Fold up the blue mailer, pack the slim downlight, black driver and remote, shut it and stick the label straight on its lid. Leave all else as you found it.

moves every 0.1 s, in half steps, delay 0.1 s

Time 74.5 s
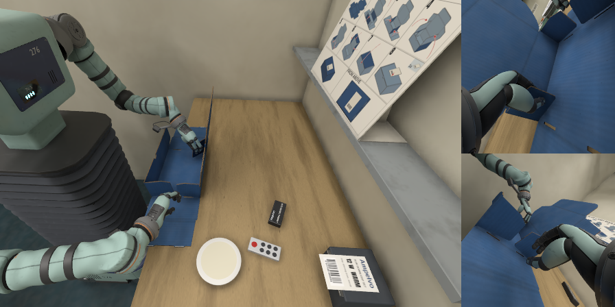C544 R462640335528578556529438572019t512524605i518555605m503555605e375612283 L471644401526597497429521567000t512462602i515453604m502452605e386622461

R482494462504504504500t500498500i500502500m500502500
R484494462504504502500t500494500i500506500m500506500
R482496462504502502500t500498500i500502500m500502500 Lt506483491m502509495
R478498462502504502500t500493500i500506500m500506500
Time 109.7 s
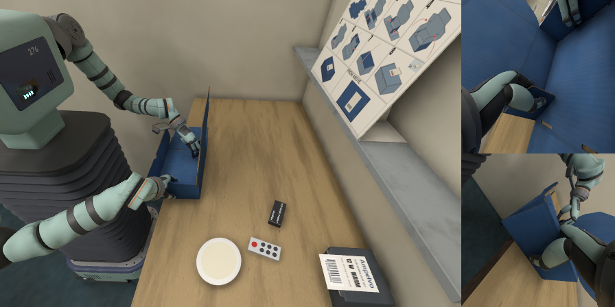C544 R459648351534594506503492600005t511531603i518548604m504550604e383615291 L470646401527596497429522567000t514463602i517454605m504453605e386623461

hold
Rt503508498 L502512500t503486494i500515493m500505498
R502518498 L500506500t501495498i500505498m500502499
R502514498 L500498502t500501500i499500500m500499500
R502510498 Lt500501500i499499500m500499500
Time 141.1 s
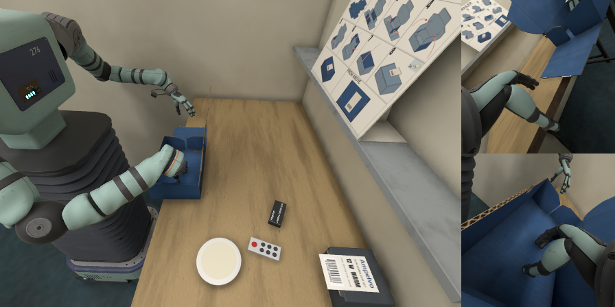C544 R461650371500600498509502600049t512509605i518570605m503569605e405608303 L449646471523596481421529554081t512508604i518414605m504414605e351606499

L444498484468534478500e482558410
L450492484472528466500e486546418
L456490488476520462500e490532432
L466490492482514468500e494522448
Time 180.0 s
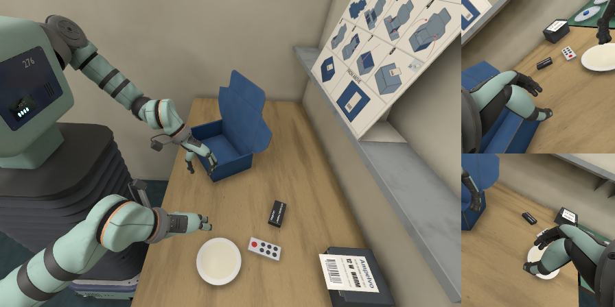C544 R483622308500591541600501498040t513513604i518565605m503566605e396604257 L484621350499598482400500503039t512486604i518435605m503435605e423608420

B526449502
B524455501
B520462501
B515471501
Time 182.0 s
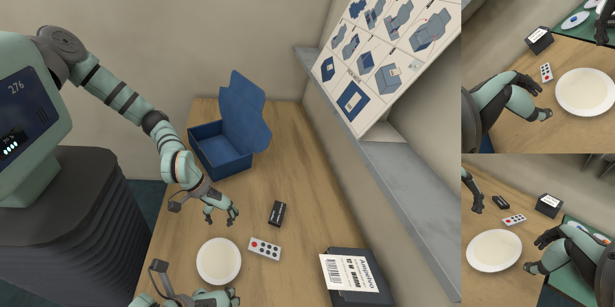C544 R497636277500591541600501499040t513513604i518565605m503566605e407608229 L498636319500598483400500502039t512486604i518435605m503435605e441606393

R496512502 L496512502
hold
hold
hold
R498514508 L498514500
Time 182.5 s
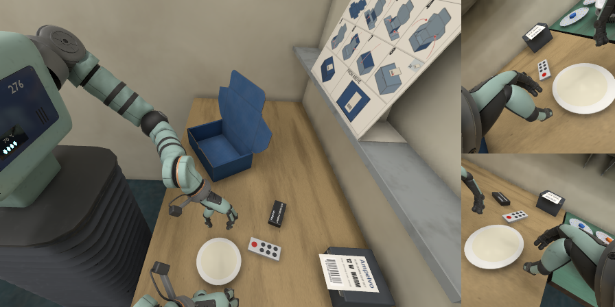C544 R497639278500591541600501499040t513513604i518565605m503566605e406609230 L498639319500598482400500502039t512486604i518435605m503435605e440606393

R498530514 L496530498
R496532512 L496532498
R496528510 L498528498
R498526508 L498526498
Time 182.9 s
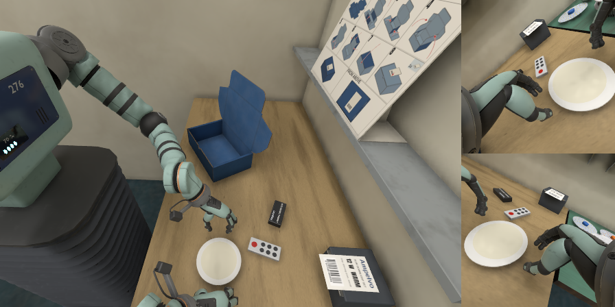C544 R496645280500591541600501499040t513513604i518565605m503566605e405611232 L498645318500598482400500502039t512486604i518435605m503435605e439607393

R498522506 L498522498
R498512504 L498510500
L498500502
L498498502
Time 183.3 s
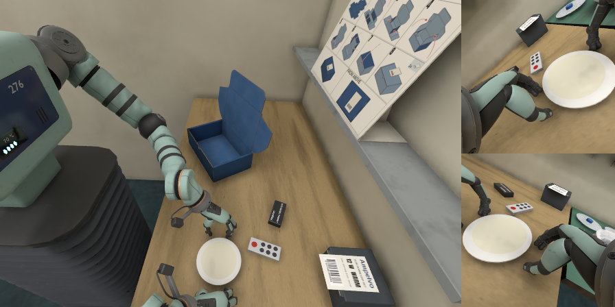C544 R496650280500591541600500499040t513513604i518565605m504565605e405613234 L497650317500598482400500502039t512486604i518435605m503435605e438608392

hold
Rm500500501
R498500508 L498496496
R498500512 L498496490
R498500514 L498498490
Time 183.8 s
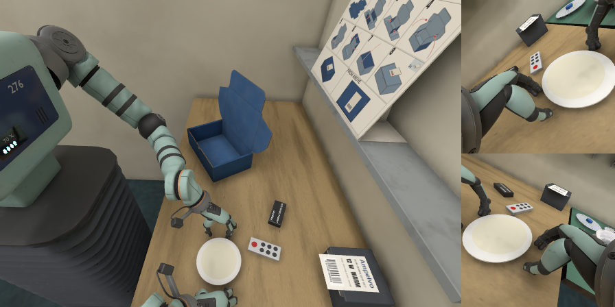C544 R497650281501591541600500499039t513513604i518565605m504565604e405613235 L497650317500598482400500502039t512486604i518435605m503435605e438608392

R498500516m500502502 L500498490
R498500518 L500496490
R498500516 L498496490
Rm500503502 Li500499500
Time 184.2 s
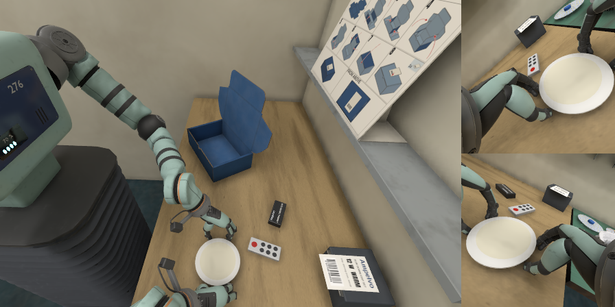C544 R497650283501591541600500498039t513513604i517566605m504564605e405614236 L497650314500598482400500502039t512486604i518435605m503435605e439608389

R498498508 L498494498
R498488506m499504501 L498484500t501501500
R498474506i501499500 L498470502e508492502
R498456504m500501499 L498456502t502500500e512490502
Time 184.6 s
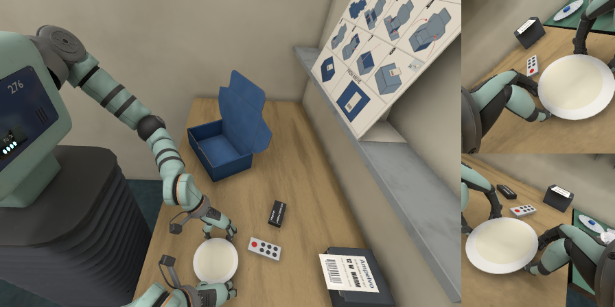C544 R497649284500591541600500498041t512513604i517566605m503566606e406614236 L497649314500598482400500502040t511487604i517434605m503435605e439607388

R496444502m500499499 L498446502i501501500
R496438504t502501500 L498440500t503499500
R498436504m500499500 L498436500t503499501
R498438504 L498438500e518482498
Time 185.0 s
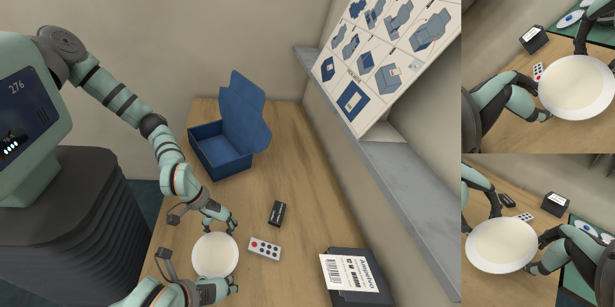C544 R496638284500591541600500498041t512513604i518566605m503566605e408611234 L497638314500598482400500502041t511487604i518434605m503435605e441606389

R500440506 L500440504t503499500e530470508
R502448518 L502448516t504498500e532468520
R504460534 L504462530i500501500e520480528
R508474552t503501501 L508476550e506492540
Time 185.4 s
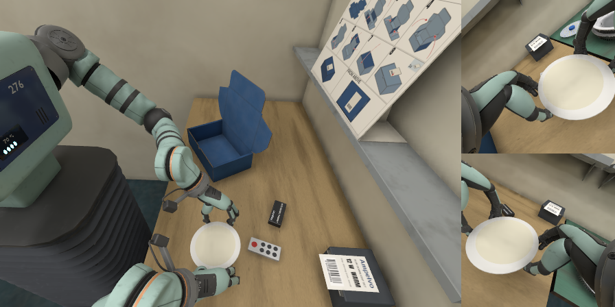C544 R497627286500591541600500498041t512513604i518566605m503566605e412608232 L498626315500598482400500502041t512487605i518434605m503435605e446601391

R510486568 L510486564e498498550
R512492574 L512494570t503498500e496500556
R512494574t503502500 L512496572
R512494572i500498500 L512494570
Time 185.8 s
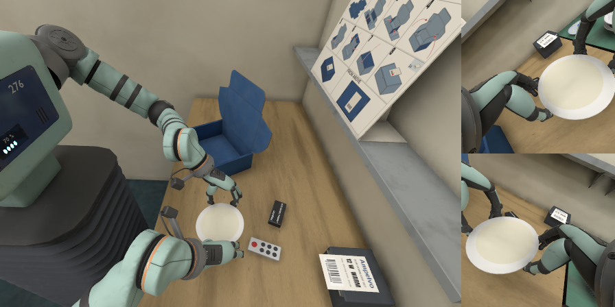C544 R500624298500591541600501499041t512513605i518566605m503566605e420609239 L500624328500598482400500502040t512487605i518435605m503435605e446600402

R512492572i500498499 L512492568
R510492568t502501499 L512494566t503498500
R508492562 L510496558
R506494542 L506494538
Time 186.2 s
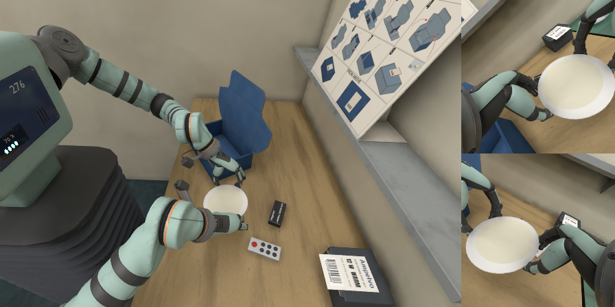C544 R503623313500591541600501499040t513513605i518565605m503566605e427610250 L504623343500598482400500502040t513487605i518434605m503435605e443600414

R502496520 L502496518
R498496508i500500501 L498496506i500502500
Rt502501500
hold
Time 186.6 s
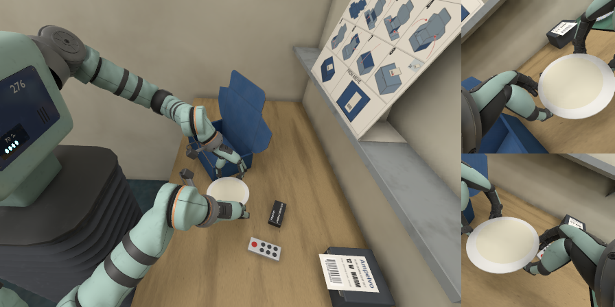C544 R504623319500591541600501499040t513513604i518565605m503566605e429610254 L505623349500598482400500502040t513487605i518435605m503435605e442599418

Lt503497499
Li500501500
B500500501
Rt502501501 B500500504
Lt502498500 B501501506
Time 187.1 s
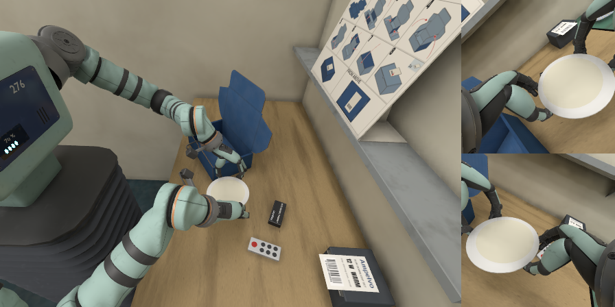C544 R504623319500591541600501499040t513513604i517566606m503566605e429610254 L505623349500598482400500502039t513486604i518435605m503435605e442599418

B501501509
Ri501498500 Lt502499501 B501501511
B501501513
B501501514
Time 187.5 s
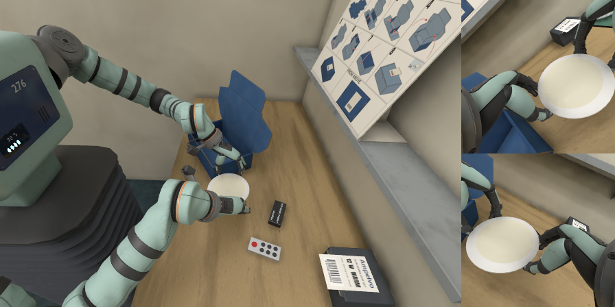C544 R505623323499591541600501501040t513513605i517566606m503566605e432610256 L505623352500598482400500499039t513486604i518435605m503435605e440599420

B502502515
Li501501500 B502502516
B501502516
Rt502501499i500499499 B501502516
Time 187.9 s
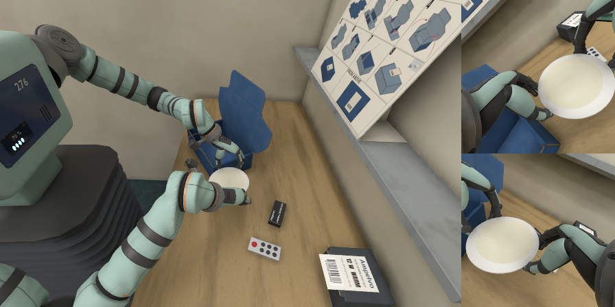C544 R506623330497591541600501506040t513513605i518565606m503566605e436610259 L504623359501598482400500495040t513487605i518435605m503435605e437599424

B502501516
B502501514
B501501512
Lt502498499 B501501511
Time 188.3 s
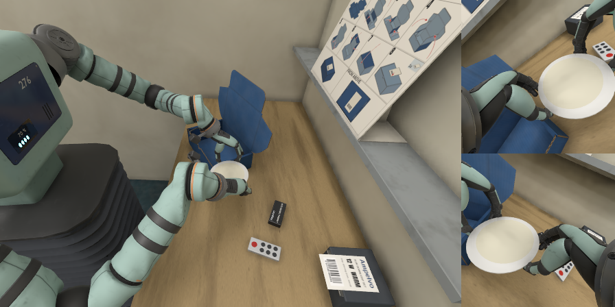C544 R506623337495591541599501511040t513513604i518565605m503566605e440610263 L504623366502598482401500490040t513487605i518435605m503435605e433599427

B501501509
Ri500499501 B500501506
Lt502499500 B500501504
hold
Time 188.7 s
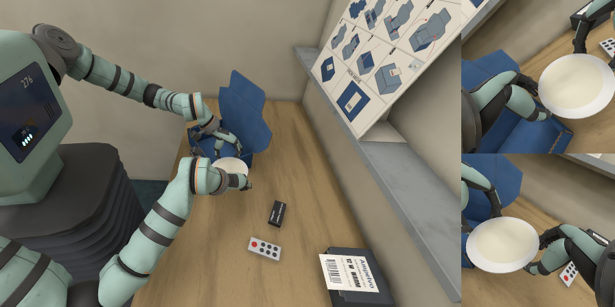C544 R507623341494591540599501514040t513513604i518565605m503566605e443610265 L503623370502598482401500487039t513486604i518435605m503435605e431599429

Rt502501501i501499500 Li500500499 B500500502
B500500504
B501500506
B501501509
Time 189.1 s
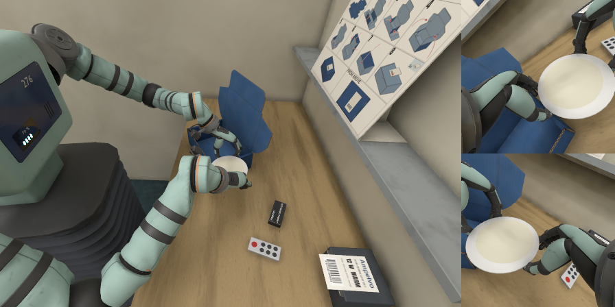C544 R507623342494591540599501515040t513513605i518565605m503566605e443610266 L503623371502598483401500486040t513487604i518435605m503435605e430599430

Li500500501 B501501511
B501501513
B502502515
Rt501501500 Li500501500 B502502515
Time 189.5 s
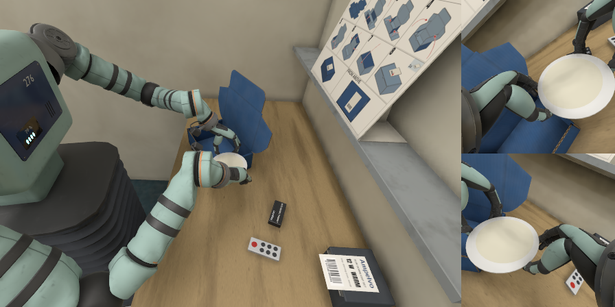C544 R507623347492591540598501518040t513513605i518565605m503566605e446610269 L502623376503598483401500483040t513487604i518434605m503435605e427599432

B501502516
Ri500499500 B501502516
R496494500 Li500501500 B502501516
Rt501501499 Lt502499501 B502501516
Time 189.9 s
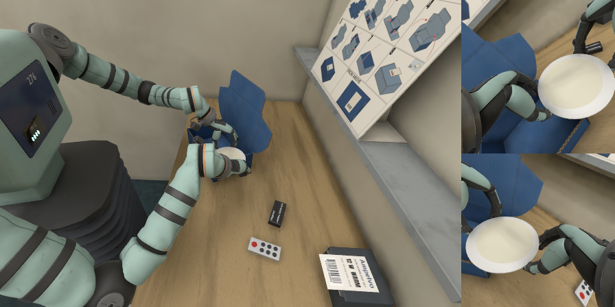C544 R507623354490591540597501523040t513513605i518565605m503566605e450610273 L500623383504598483402500478040t513487604i518435605m503435605e423599435

B501502514
B501502513
B501501511
L498496498 B501501509
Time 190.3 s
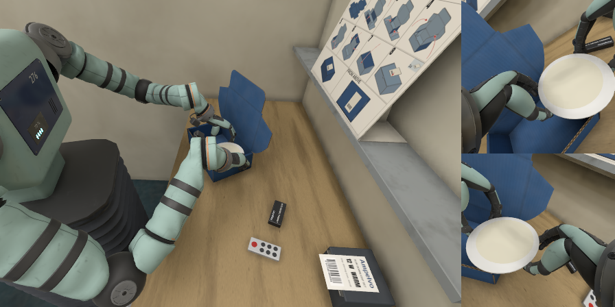C544 R506623361488591539596501527040t513513604i518565605m503566605e453610277 L499623389505598483404500474040t513487605i517435605m503435605e419599438

B501501507
Lt502498499 B500500504
hold
Rt502500501 B500500502
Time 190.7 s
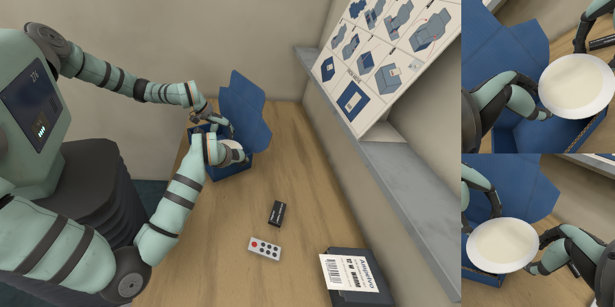C544 R506623364488591539596501529040t513513604i518565605m503566605e455610279 L498623392505598483404500472040t513487605i517435605m503435605e417599439

Li501501500 B501500504
B501501506
B501501508
Lt503498500 B501501511
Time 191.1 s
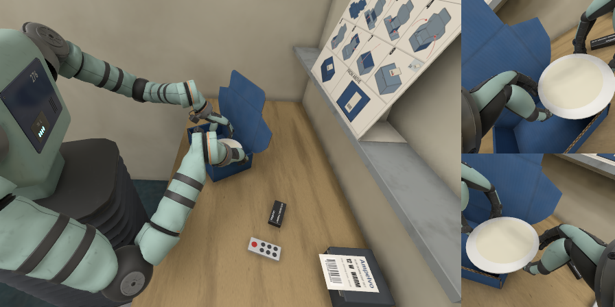C544 R506623366487591539595501530040t513513605i518565605m503566605e456610280 L497623394505598483404500470040t513487604i518435605m503435605e416599440

B501501513
B501502514
B501502515
Rt501502500 Li500501500 B502501516
